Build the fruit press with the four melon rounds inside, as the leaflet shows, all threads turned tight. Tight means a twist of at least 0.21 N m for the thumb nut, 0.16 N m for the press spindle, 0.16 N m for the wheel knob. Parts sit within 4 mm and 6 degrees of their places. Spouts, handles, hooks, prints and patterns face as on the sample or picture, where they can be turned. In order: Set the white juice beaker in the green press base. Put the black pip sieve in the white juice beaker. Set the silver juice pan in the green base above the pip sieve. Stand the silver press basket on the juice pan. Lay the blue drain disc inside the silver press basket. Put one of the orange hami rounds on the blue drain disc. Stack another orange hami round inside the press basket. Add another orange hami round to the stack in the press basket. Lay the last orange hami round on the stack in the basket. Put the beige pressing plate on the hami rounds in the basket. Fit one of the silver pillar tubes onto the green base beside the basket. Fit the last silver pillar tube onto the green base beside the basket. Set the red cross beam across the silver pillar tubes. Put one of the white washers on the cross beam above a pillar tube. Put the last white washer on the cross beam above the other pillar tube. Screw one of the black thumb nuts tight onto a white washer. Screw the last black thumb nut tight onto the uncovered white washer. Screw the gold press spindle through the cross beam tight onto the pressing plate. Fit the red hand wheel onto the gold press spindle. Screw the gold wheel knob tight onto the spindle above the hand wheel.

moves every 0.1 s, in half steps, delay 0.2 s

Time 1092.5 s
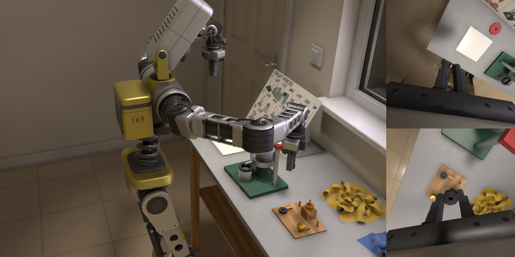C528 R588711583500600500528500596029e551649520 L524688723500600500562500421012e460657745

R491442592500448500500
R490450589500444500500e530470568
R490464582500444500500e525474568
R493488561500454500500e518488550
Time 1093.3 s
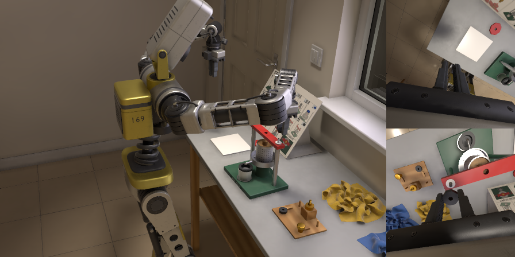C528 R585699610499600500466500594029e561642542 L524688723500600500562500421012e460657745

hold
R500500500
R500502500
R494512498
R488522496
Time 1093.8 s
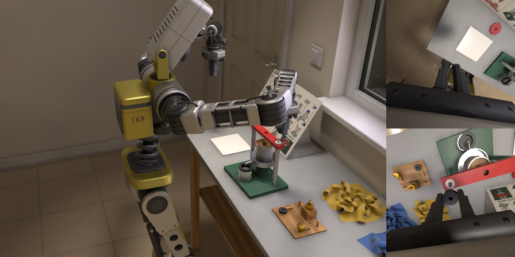C528 R585700610500600500467500594029e561642542 L524688723500600500562500421012e460657745

R488524496
R491522499
R496514499
hold
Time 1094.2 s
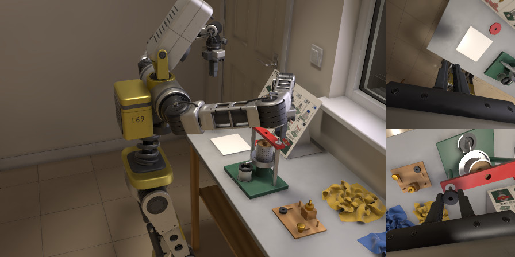C528 R583704609500600500467500594029e561644541 L524688723500600500562500421012e460657745

hold
hold
R500504500
R500508500
R500510500
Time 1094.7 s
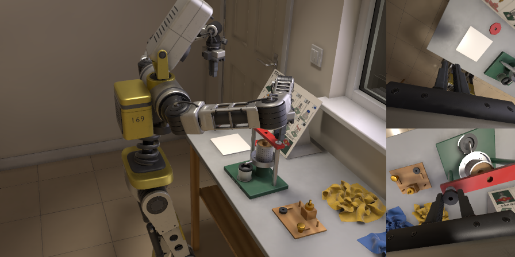C528 R583705609500600500467500594029e561644541 L524688723500600500562500421012e460657745

R500510500
R500512500
R500510500
R500506500
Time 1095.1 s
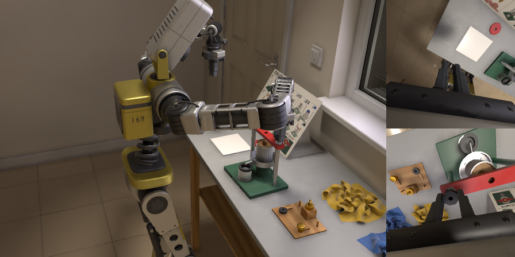C528 R583708609500600500467500594029e561645541 L524688723500600500562500421012e460657745

hold
hold
R500500500500546500500
R500502500500592500500e497488500
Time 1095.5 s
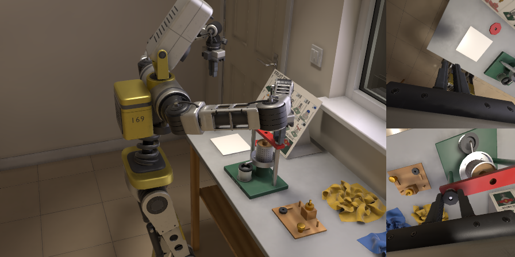C528 R583708609500600500467500594029e562646541 L524688723500600500562500421012e460657745

R500502500500608500500
R500502500500610500500
R501502498500610500500
R501502498500610500500e497488500
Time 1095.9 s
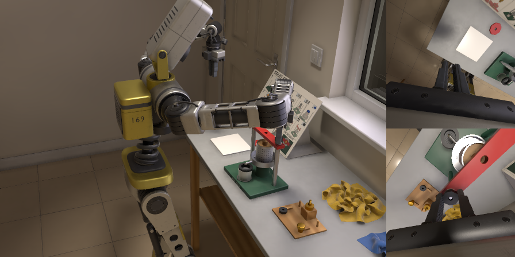C528 R583708610500600500550500587029e561644541 L524688723500600500562500421012e460657745

R501502498500610500500
R500502497500610500500
R500502497500610500500
R500502497500610500500e498488503
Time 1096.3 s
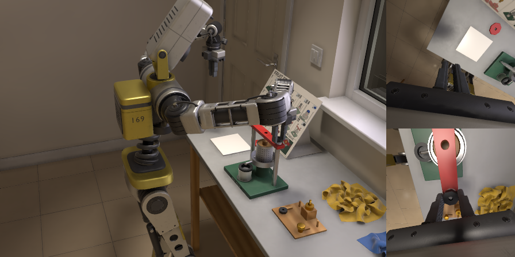C528 R583708610500600500598500522029e561642542 L524688723500600500562500421012e460657745

R500502497500610500500
R500502497500610500500e496484505
R498502499500610500500
R497502498502610501500
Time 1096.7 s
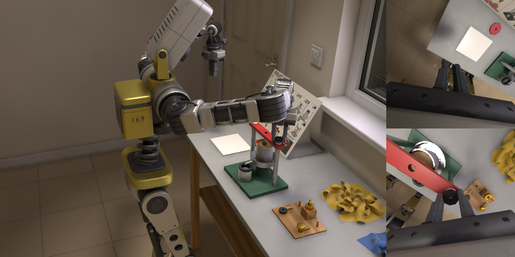C528 R583708610500600500582500442029e560639543 L524688723500600500562500421012e460657745

R497502498502610501500
R497502498500610503500e496484505
R497502498500610503500
R497502498502610501500
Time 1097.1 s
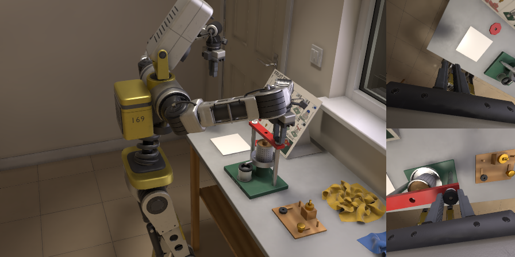C528 R583708610500600500512500401029e560636543 L524688723500600500562500421012e460657745

R497502500502610501500
R497502500502610501500e494482508
R497502500500610500500
R497502500500610500500
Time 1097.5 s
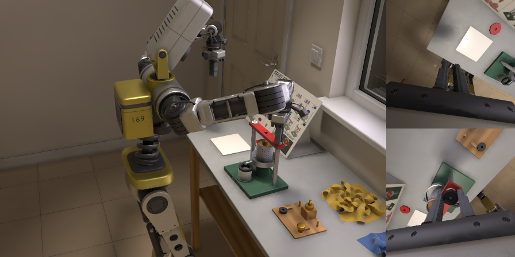C528 R583709609500600500434500425029e559633545 L524688723500600500562500421012e460657745

R497502500502610501500
R497502500500602500510
R497502500500562500509
R500500500500522500500
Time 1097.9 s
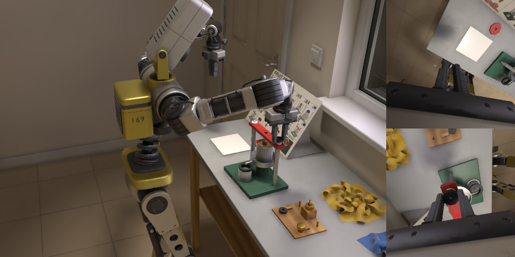C528 R583709609500600500401500485034e557629546 L524688723500600500562500421012e460657745

R502498501
R502500501500492500500
R500500500500454500500
R500500500500416500500e503510492
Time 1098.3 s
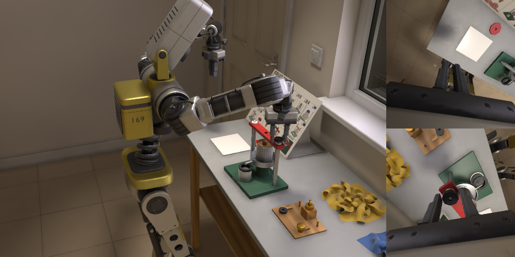C528 R583709609500600500400500493038e557629547 L524688723500600500562500421012e460657745

R500500500500398500500
R500500500500394500500
R500500500500394500500
R500500500500394500500
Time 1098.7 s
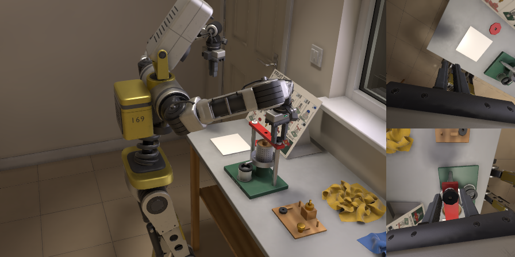C528 R583709609500600500429500430038e559632545 L524688723500600500562500421012e460657745

R500500500500394500500e502510494
R500500500500394500500
R500500500500394500500
R500500500500396500500
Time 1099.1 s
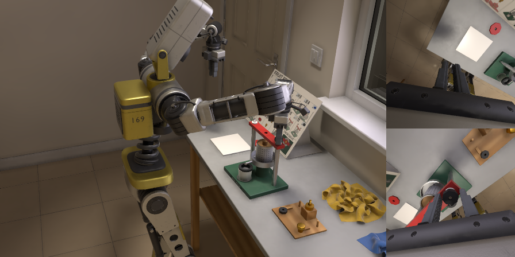C528 R583709609500600500502500400038e559635544 L524688723500600500562500421012e460657745

R500500500500396500500
R500500500500394500500e502508497
R500500500500394500500
R500500500500394500500
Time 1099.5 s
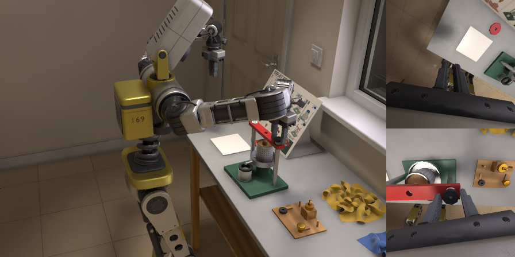C528 R583709609500600500573500432038e560638543 L524688723500600500562500421012e460657745

R500500500500394500500
R500500500500394500500
R500500500500394500500e501506498
R500500500500394500500
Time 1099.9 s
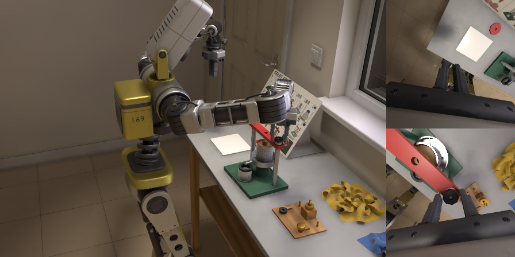C528 R583709609500600500599500515038e561642542 L524688723500600500562500421012e460657745

R500498500500396500500
R500500500500396500500
R500500500500394500500e500504497
R500500500500394500500
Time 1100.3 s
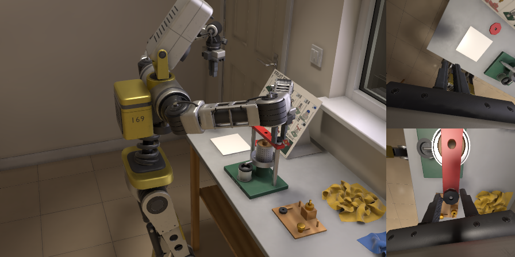C528 R583708609500600500558500581038e561644541 L524688723500600500562500421012e460657745

R500500500500394500500
R500500500500394500500
R500500500500394500500
R500500500500394500500e502504501
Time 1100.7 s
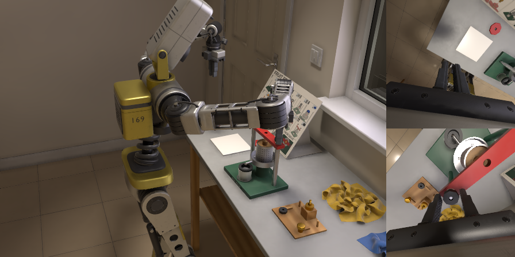C528 R583708609500600500492500600038e561645541 L524688723500600500562500421012e460657745

R500500500500394500500
R500500500500402500500
R500500500500440500500
R500500500500480500500
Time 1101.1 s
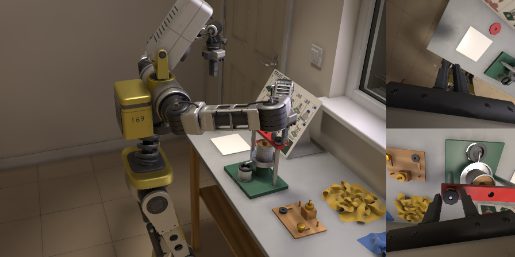C528 R583708609500600500424499565038e562647540 L524688723500600500562500421012e460657745

hold
hold
R500500500500500500462
hold
hold
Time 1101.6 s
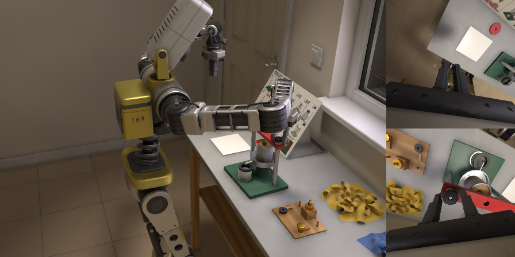C528 R583708609500600500418499558033e562647540 L524688723500600500562500421012e460657745

hold
R500500500500508500500
R500500500500544500500
R500500500500584500500e498486503
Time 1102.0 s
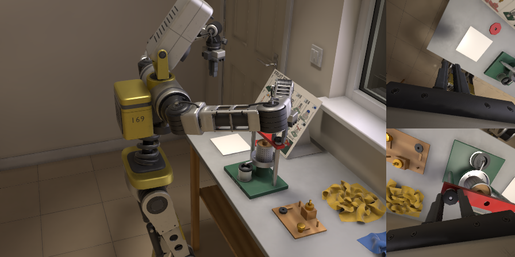C528 R583708609500600500419500558029e562647540 L524688723500600500562500421012e460657745

R500500500500602500500
R500500500500606500500
R500500500500606500500
R500500500499606502500
